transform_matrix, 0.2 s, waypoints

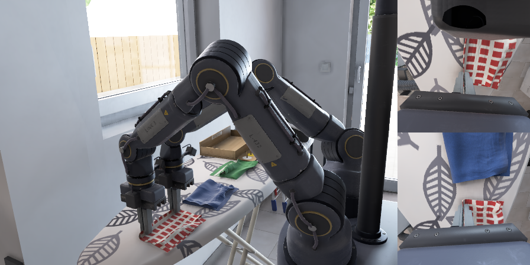R 458 152 939, 1 0 -100, -100 4 -1, 2. L 463 276 938, 0 0 -100, -100 5 0, 3. Base. Camera -66 877 1399, 49 -83 -26, -86 -50 -5
right matrix: -0.037 -0.999 0.005 0.458 -0.999 0.037 0.004 0.152 -0.004 -0.005 -1.000 0.939; gripper: 0.002
left matrix: -0.051 -0.999 -0.002 0.463 -0.999 0.051 -0.001 0.276 0.001 0.002 -1.000 0.938; gripper: 0.003
base: 0.000 0.000 0.000

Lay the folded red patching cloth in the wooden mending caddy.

right matrix: -0.029 -1.000 0.004 0.451 -1.000 0.029 0.003 0.152 -0.003 -0.004 -1.000 0.957; gripper: 0.003
left matrix: -0.042 -0.999 -0.004 0.456 -0.999 0.042 -0.002 0.276 0.002 0.004 -1.000 0.956; gripper: 0.005
